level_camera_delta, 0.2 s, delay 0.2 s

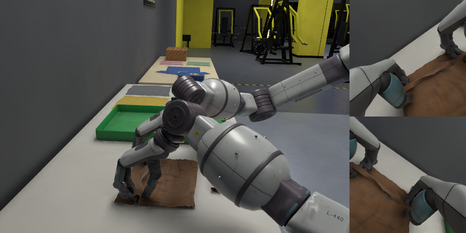R -66 445 888, 1 100 -1, -100 1 1, 14, tips 22 41 152, 30 74 154, 6 77 153. L -83 445 691, 0 100 0, 99 0 -10, 12, tips 21 -42 152, 30 -74 153, 6 -75 154. Base. Camera 465, 1 32 95, 100 -2 0

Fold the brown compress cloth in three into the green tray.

R500505500500500499486t501514496i500491497m500493498 L500504500500500500488t501487496i500509498m500506499 B500500500
